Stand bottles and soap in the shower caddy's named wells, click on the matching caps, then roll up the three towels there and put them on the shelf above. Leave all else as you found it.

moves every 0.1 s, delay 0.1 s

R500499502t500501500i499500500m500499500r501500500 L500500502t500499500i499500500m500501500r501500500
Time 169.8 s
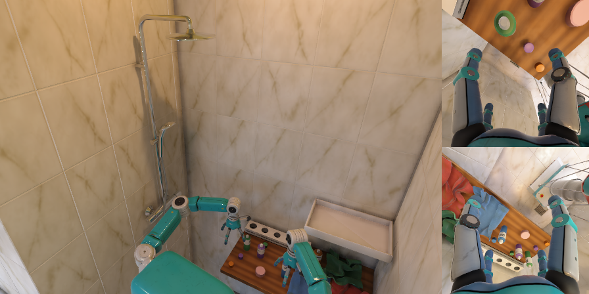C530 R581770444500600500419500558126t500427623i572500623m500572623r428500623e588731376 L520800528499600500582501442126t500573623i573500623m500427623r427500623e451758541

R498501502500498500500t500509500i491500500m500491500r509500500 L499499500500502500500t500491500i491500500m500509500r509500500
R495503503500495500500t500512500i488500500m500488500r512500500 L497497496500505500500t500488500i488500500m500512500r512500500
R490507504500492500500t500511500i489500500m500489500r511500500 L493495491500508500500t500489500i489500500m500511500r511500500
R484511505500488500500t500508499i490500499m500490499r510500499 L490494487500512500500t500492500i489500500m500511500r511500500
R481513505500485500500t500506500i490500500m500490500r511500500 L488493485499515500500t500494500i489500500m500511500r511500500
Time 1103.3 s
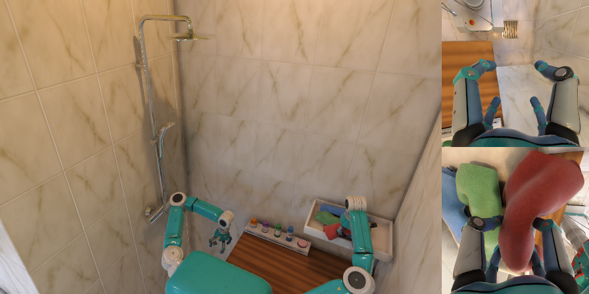C530 R650741475513596523405519475042t500468623i525500623m500523623r476500622e628728404 L501809519482598510405485472084t500549623i548500623m500451623r451500623e446756546

R502497506
R502496507
R502497507
R502497506
R502497506
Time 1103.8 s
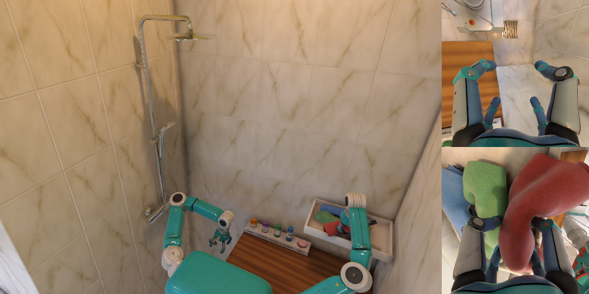C530 R652740479513596523405519475042t500468623i525500623m500523623r476500622e627727409 L501809519482598510405485472084t500549623i548500623m500451623r451500623e446756546

R503497506
R503497507
R502496506
R502496506500500500500
R502496506
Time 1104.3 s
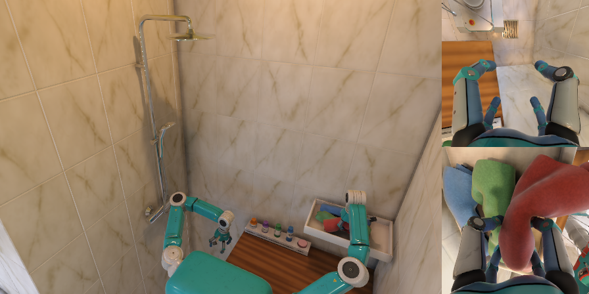C530 R653739483513596523405519475042t500468623i525500623m500523623r476500622e625727413 L501809519482598510405485472084t500549623i548500623m500451623r451500623e446756546

R503497506
R502497505
R501498503
R500498501
hold
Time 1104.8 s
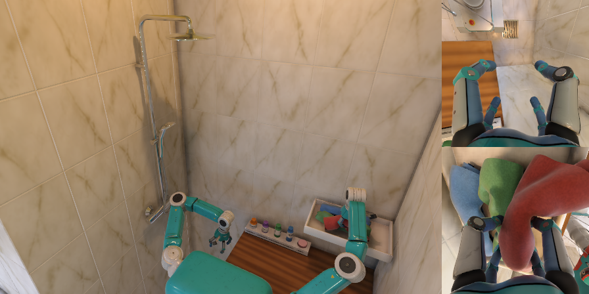C530 R654739485513596523405519475042t500468623i525500623m500523623r476500622e624726417 L501809519482598510405485472084t500549623i548500623m500451623r451500623e446756546

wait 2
R499498500500499500500
R498497501499498500500
R497497503499497500500
R497496504499496499500
R497496504499495499500
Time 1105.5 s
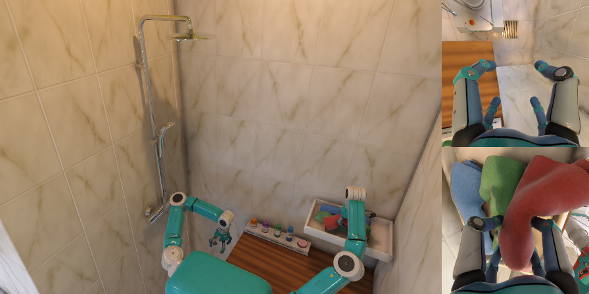C530 R654738487513597522406519471042t500468623i525500623m500523623r476500622e623726419 L501809519482598510405485472084t500549623i548500623m500451623r451500623e446756546

R497496505498495499500
R497496505498495500500
R497497505499495499500
R497497504499496499500
R497496504499496499500
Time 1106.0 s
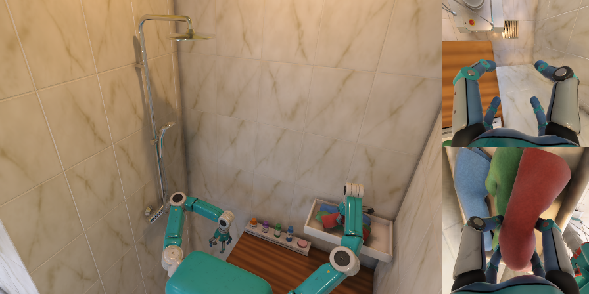C530 R653737489512597521409519463042t500468623i525500623m500523623r476500622e621725424 L501809519482598510405485472084t500549623i548500623m500451623r451500623e446756546

R497497504499497500500
R498498503499498500500
hold
hold
hold
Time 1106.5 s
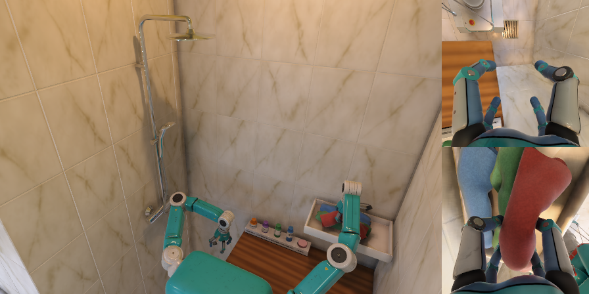C530 R652737491512597520411519459042t500468623i525500623m500523623r476500622e620725427 L501809519482598510405485472084t500549623i548500623m500451623r451500623e446756546

R499499498
R499499496501501500500
R498500495501503501500
R497502493500504501500
R496503493500505501500
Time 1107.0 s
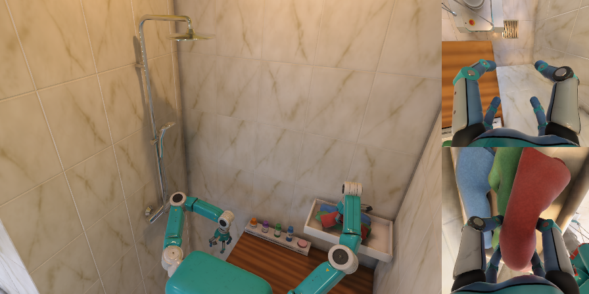C530 R651737490511597520410518461042t500468623i525500623m500523623r476500622e621725424 L501809519482598510405485472084t500549623i548500623m500451623r451500623e446756546

R497502493501505501500
R497502493501504501500
R497503493500503501500
R497503494499503501500
R498503494
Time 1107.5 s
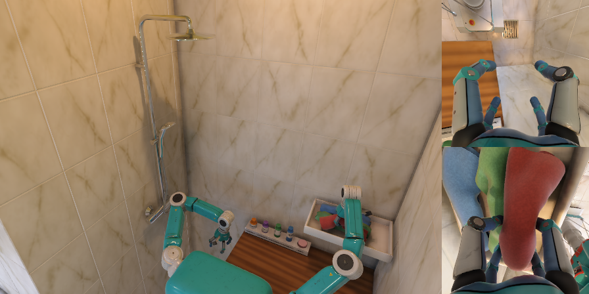C530 R650740486511598519406517469042t500468623i525500623m500523623r476500622e624726419 L501809519482598510405485472084t500549623i548500623m500451623r451500623e446756546

R498503494500502501500
R498503494500503501500
R497504494500503501500
R497504495499502501500
R498504495
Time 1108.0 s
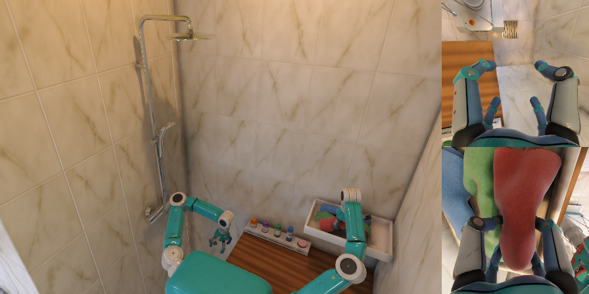C530 R649742484511598518405516473042t500468623i525500623m500523623r476500622e625727415 L501809519482598510405485472084t500549623i548500623m500451623r451500623e446756546

R498505495499501501500
R498503495
R499502497
R499500498
hold
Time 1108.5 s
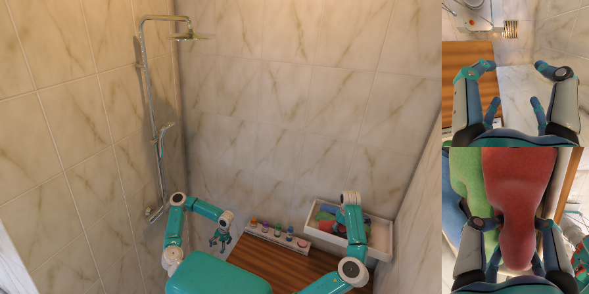C530 R648745482510598517405514474042t500468623i525500623m500523623r476500622e626728413 L501809519482598510405485472084t500549623i548500623m500451623r451500623e446756546

hold
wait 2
R500498499t500498500i503500500m500503500r497500501
Rt500489501i515500501m500515502r485500502
R500497500t500479501i527500501m500528501r472500501
Rt500478500i528500500m500530500r471500500
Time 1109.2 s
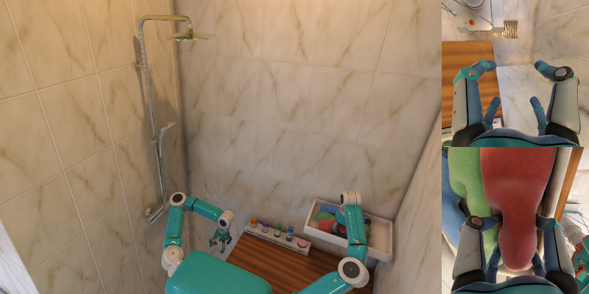C530 R648744482510598517405514474065t500458624i537500624m500536625r464500624e626728413 L501809519482598510405485472084t500549623i548500623m500451623r451500623e446756546

R500497500
R500496499
R500496500m500504499
R499496500
R499496499
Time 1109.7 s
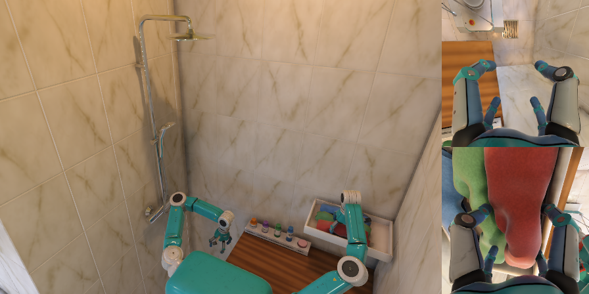C530 R648743483510598517405514474100t500443623i556500624m500556623r444500624e626727414 L501809519482598510405485472084t500549623i548500623m500451623r451500623e446756546

R500496499
R500496499
R499496499
R499496499
R499496499
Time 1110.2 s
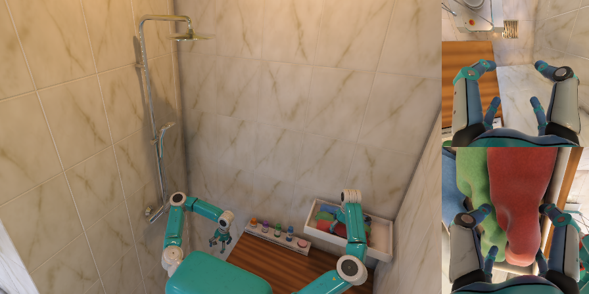C530 R648742483510598517405514474100t500443623i556500623m500557623r444500623e625727415 L501809519482598510405485472084t500549623i548500623m500451623r451500623e446756546

hold
R500496500
R500496499
R499496499
R500496499
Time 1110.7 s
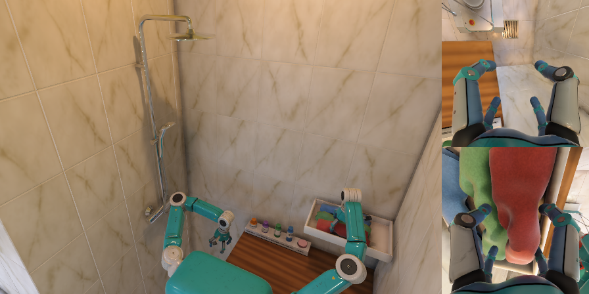C530 R648741483510598517405514474100t500443623i556500623m500557623r444500623e625726415 L501809519482598510405485472084t500549623i548500623m500451623r451500623e446756546

R500497499
hold
hold
R499496499501500500500
R499493499502500499500
R499488498503500498500
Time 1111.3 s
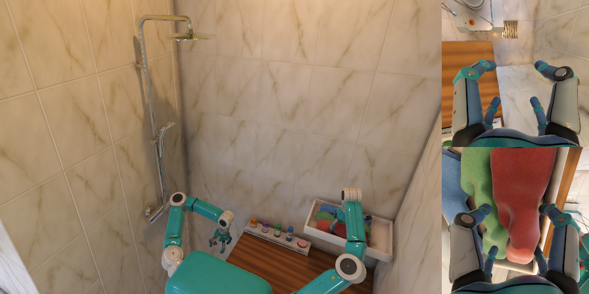C530 R648740483510598518405514474100t500443623i556500623m500557623r444500623e625726415 L501809519482598510405485472084t500549623i548500623m500451623r451500623e446756546

R499485498503500498500
R499484498504500498500
R498484498504500498500
R497484497505500497500
R496484497505500497500
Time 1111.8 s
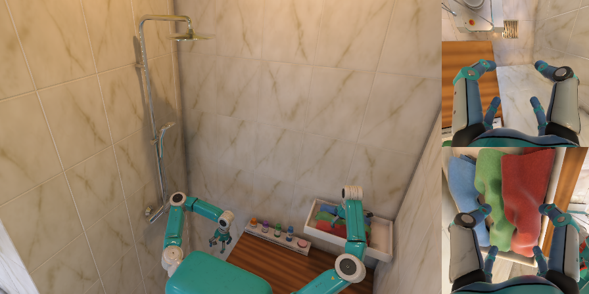C530 R648733482514596524405520475100t500443623i556500623m500557623r444500623e623724414 L501809519482598510405485472084t500549623i548500623m500451623r451500623e446756546

R496484497505500497500
R497485497505500498500
R497487497504500498500
R498491498503500498500e497496494
R499495499
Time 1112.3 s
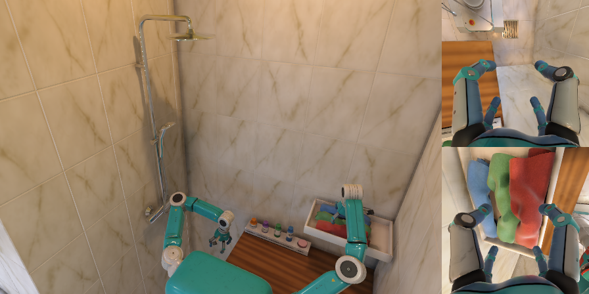C530 R646726482518593532406526477100t500443623i556500623m500557623r444500623e622722411 L501809519482598510405485472084t500549623i548500623m500451623r451500623e446756546

R499497499
hold
hold
R496499497501498499500t500493500i508500500m500507500r492500500
R491499495501495497500t500484500i516500500m500516500r484500500
R486499492501492494500t500486500
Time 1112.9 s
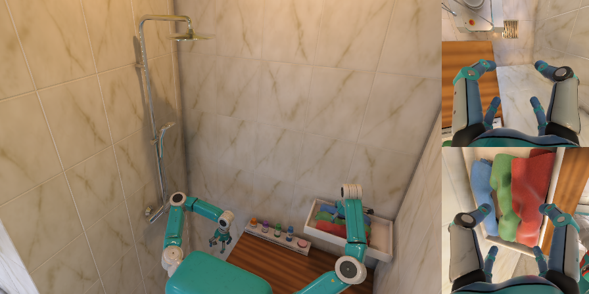C530 R645725481519592534407528475108t500439623i560500624m500560624r439500624e622722409 L501809519482598510405485472084t500549623i548500623m500451623r451500623e446756546

R482499490502489492500i509500499
R480499490502487491500
R481500489501487492500
R480500490501488492500
R480500491502488492500
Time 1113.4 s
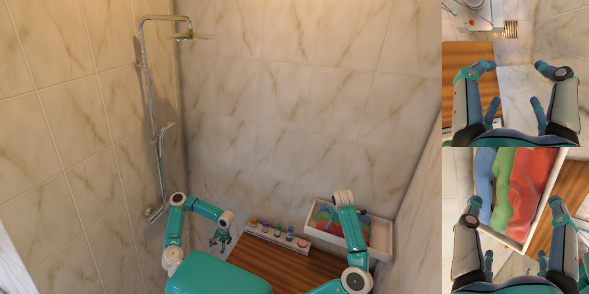C530 R636725477525588541420542458126t500427623i573500623m500573623r427500623e624724399 L501809519482598510405485472084t500549623i548500623m500451623r451500623e446756546

R481501491502487492500
R481502492501487492500
R479504494499487492500
R477505496498487493500
R475507497496487495500
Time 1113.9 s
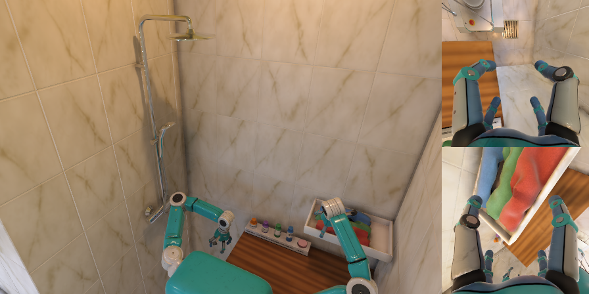C530 R625727474528583548440554441126t500427623i573500623m500573623r427500623e626727394 L501809519482598510405485472084t500549623i548500623m500451623r451500623e446756546

R474509499494487496500
R473511501494487495500
R473512502494487495500e496494504
R474511502493487495500
R474511502493487496500
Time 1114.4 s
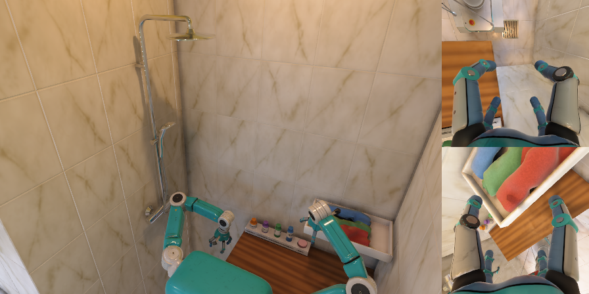C530 R611733474524586545461551423126t500427623i573500623m500573623r427500623e624725396 L501809519482598510405485472084t500549623i548500623m500451623r451500623e446756546

R473512503494487496500
R473512503494487495500
R473512502494487495500
R473511502494487495500
R474512502494487495500
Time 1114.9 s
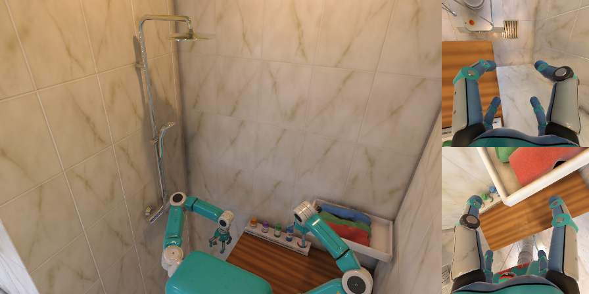C530 R597740476521589540486544411126t500427623i573500623m500573623r427500623e622722402 L501809519482598510405485472084t500549623i548500623m500451623r451500623e446756546

R475511502494488496500
R480508501495491497500
R485506501496493498500
R492503500498496499500e496496502
hold
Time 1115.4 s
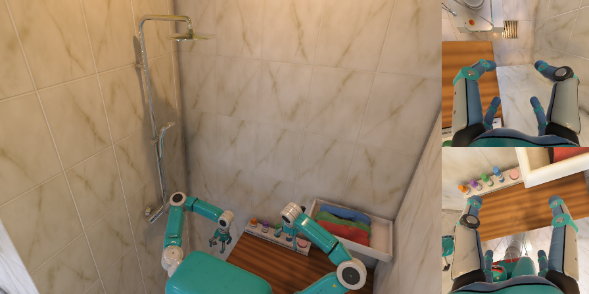C530 R586745478520591536505535407126t500427623i573500623m500573623r427500623e619719407 L501809519482598510405485472084t500549623i548500623m500451623r451500623e446756546

hold
hold
R497503500499498500500
R494508500497496500500
R489514499496494500500
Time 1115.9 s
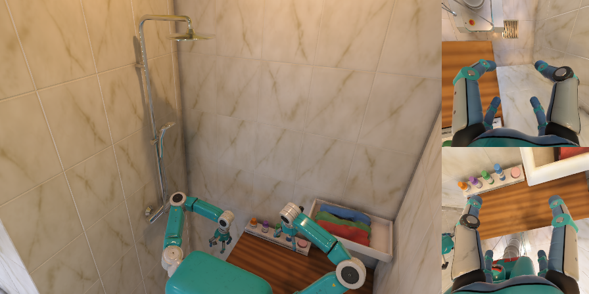C530 R585747478519592535507534406126t500427623i573500623m500573623r427500623e619719407 L501809519482598510405485472084t500549623i548500623m500451623r451500623e446756546

R486518499494491500500
R484521500493490499500
R484521500494490500500
R484521500494490500500
R484521500493490500500
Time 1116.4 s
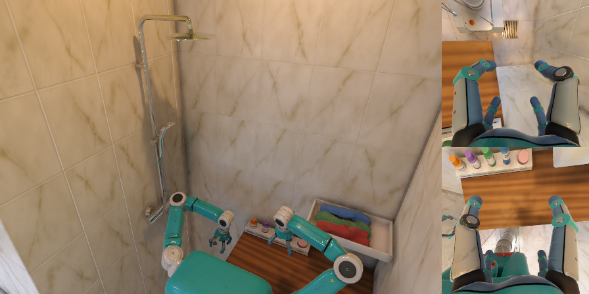C530 R578757478514595528523524406126t500427623i573500623m500573623r427500623e619720414 L501809519482598510405485472084t500549623i548500623m500451623r451500623e446756546

R484521500493490500500
R485520500494491500500
R488516499495493500500e496499511
R491511499497495500500
R495505499499497500500
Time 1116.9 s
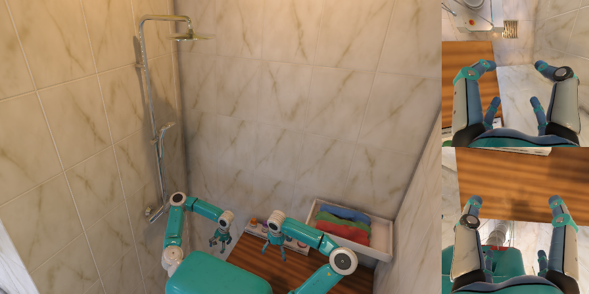C530 R570768479511598519538514408126t500427623i573500623m500573623r427500623e618720421 L501809519482598510405485472084t500549623i548500623m500451623r451500623e446756546

hold
hold
hold
hold
hold
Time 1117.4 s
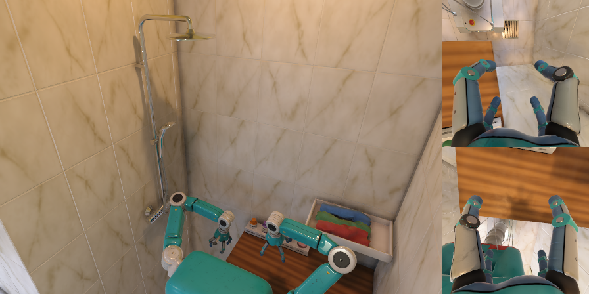C530 R569769479511598519539513409126t500427623i573500623m500573623r427500623e618720421 L501809519482598510405485472084t500549623i548500623m500451623r451500623e446756546

hold
hold
hold
hold
hold
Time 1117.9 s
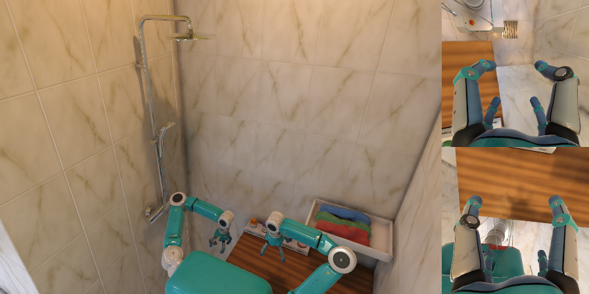C530 R569769479511598519539513409126t500427623i573500623m500573623r427500623e618720421 L501809519482598510405485472084t500549623i548500623m500451623r451500623e446756546

done
